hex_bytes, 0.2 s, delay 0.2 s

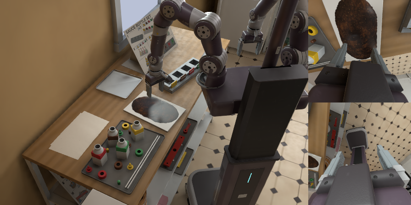R 515 903 1375, 0 100 0, 99 0 12, 94. L 10 1027 1189, 0 100 1, 80 0 60, 68. Base. Camera 1165, 0 68 73, 100 0 0

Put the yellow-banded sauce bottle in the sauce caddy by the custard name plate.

7FB7FE7FE8008008000006AC5B07C97FC7EB84D46A800800800
